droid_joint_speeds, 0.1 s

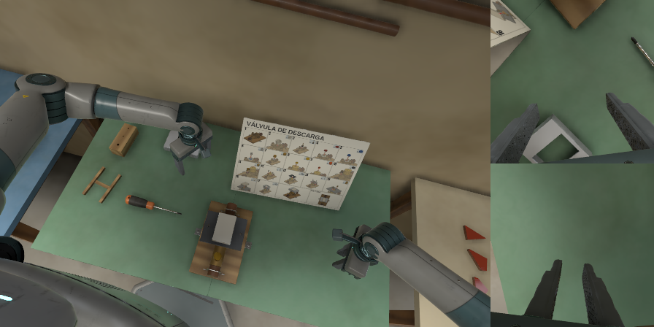R joints 85 72 -121 118 69 -60 -30, 427 -434 148, 0 0 -100, 99 -12 0, 31. L joints 64 29 -90 98 65 -81 -44, 557 116 120, 0 0 -100, -90 43 0, 98. Torso joints 925. Base. Camera 165 -131 1037, 45 8 -89, 36 -93 10

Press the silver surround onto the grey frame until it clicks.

[0.00, 0.00, 0.00, 0.00, 0.00, 0.00, 0.00, 0.76, -0.08, 0.03, 0.11, -0.50, 0.02, 0.15, 0.09, 0.01, 0.000, 0.000, 0.000, 0.00]
